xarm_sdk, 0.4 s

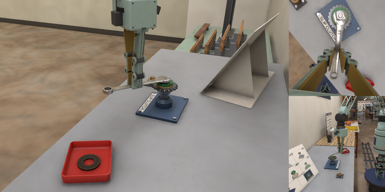R 602 572 130, 2 0 -100, 74 -68 1, 19. Camera 875 -124 457, -29 84 -46, 94 34 2
arm.set_servo_cartesian([601.9, 571.8, 130.2, 179.2, -0.5, 47.5])
arm.set_gripper_position(94)

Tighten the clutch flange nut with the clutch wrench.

arm.set_servo_cartesian([579.4, 597.0, 131.2, 180.3, -0.2, 31.5])
arm.set_gripper_position(0)
